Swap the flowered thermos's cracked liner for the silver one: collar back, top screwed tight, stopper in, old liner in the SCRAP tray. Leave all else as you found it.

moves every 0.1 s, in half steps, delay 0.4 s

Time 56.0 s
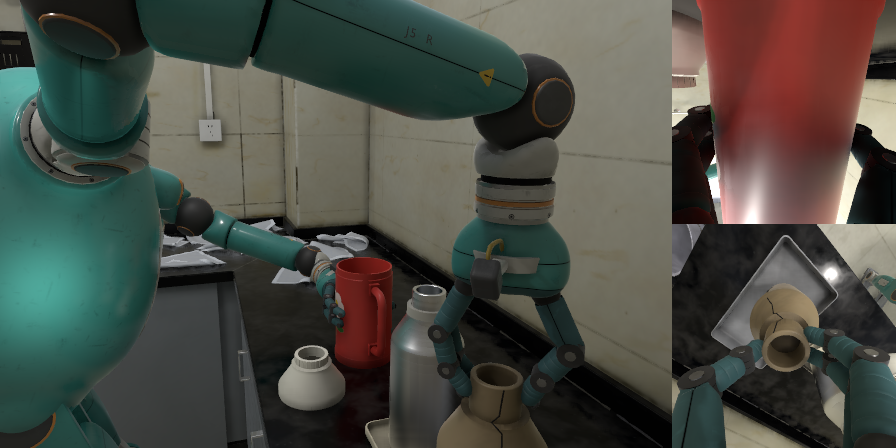C513 R536556345501600500412501548035t500474644i512526646m488527646e464478331 L513592471551517416585500552103t500560646i512440647m488441647e413557527

Rt500504499i500497499m500497499
R498502500t500499500i500501500m500501500
Rt500498500i500502500m500502500
Rt500497500i500504500m500503500
Rt500496500i500505500m500504500
Rt500494500i500506500m500505500
Rt500494500
Rt500495501m500503501
R502498500t500496501i500504501m500504501
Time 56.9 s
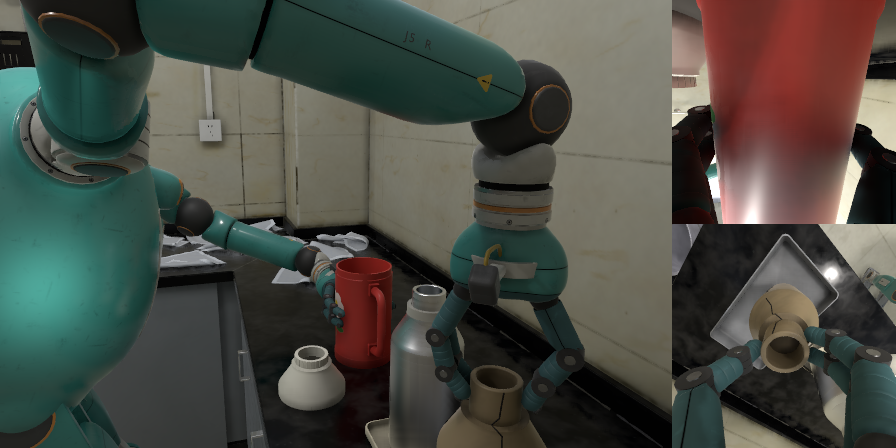C513 R535556345501600500412501548040t500471645i512528646m488528646e464478331 L513592471551517416585500552103t500560646i512440647m488441647e413557527

R502484500m500504500
R500468502i500503500m500503500
R498460511
R497462527
R496476558i500501500
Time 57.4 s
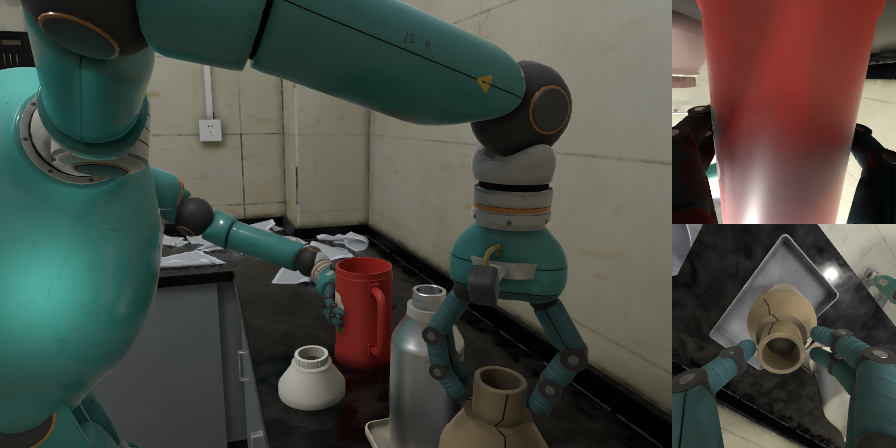C513 R535556345501600500412501548054t500463645i512534646m488534647e464478331 L513592471551517416585500552103t500560646i512440647m488441647e413557527

R495490584
R493496601498500502500
R493498609
R492498613
R491496611
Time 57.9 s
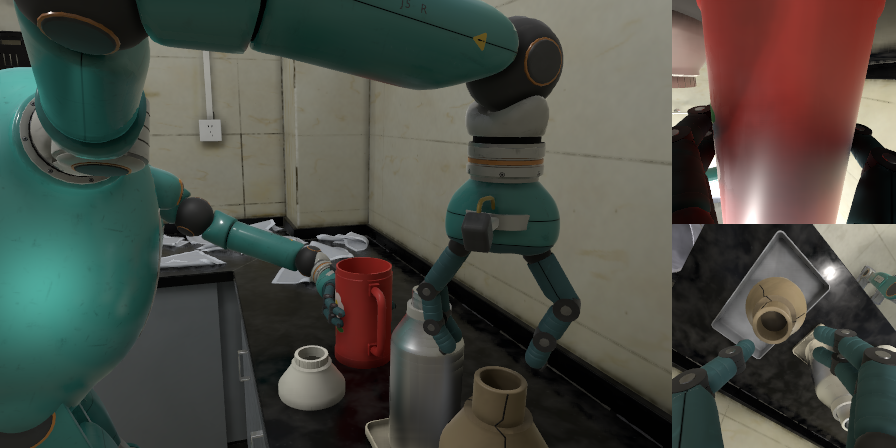C513 R535548354501600500412501548057t500462646i512537646m488537647e464477331 L513592471551517416585500552103t500560646i512440647m488441647e413557527

R492496605
R495498596
R495498574
R497498549
R498500523
